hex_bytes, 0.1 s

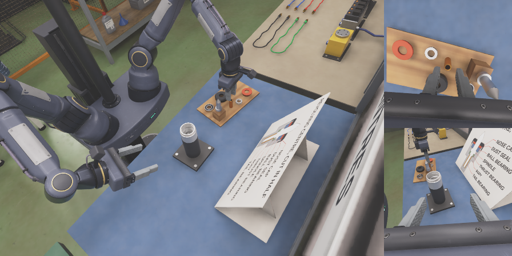R -217 588 347, 71 45 54, 60 0 -80, 80. L 62 747 718, 0 100 0, -61 0 -79, 28. Base. Camera 832, -11 79 60, 99 14 0

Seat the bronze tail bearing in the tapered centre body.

80080080080080080046C7FD7F5863800800800BEB800800800
